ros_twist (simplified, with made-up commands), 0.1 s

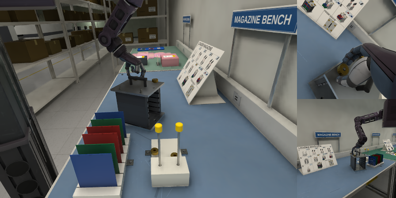R 380 2 182, 0 0 -100, 83 -55 0, 36, tips 12 15 104, 20 63 105, 5 64 105, -8 34 51, -18 34 46. Base. Camera 78 -677 415, 43 80 -43, 87 -49 -6

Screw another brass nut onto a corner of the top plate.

twist: {linear: {x: -0.001, y: 0.002, z: 0.039}, angular: {x: 0.00, y: 0.00, z: 0.52}}
gripper: {position: 0.036}
thumb: {thumb_x: 0.000, thumb_y: 0.000, thumb_z: 0.000}
index: {index_x: 0.000, index_y: 0.000, index_z: 0.000}
middle: {middle_x: 0.000, middle_y: -0.009, middle_z: 0.008}
ring: {ring_x: 0.001, ring_y: 0.000, ring_z: 0.012}
little: {little_x: 0.004, little_y: -0.005, little_z: 0.014}
cmd_vel: {linear: {x: 0.000, y: 0.000}, angular: {z: 0.00}}
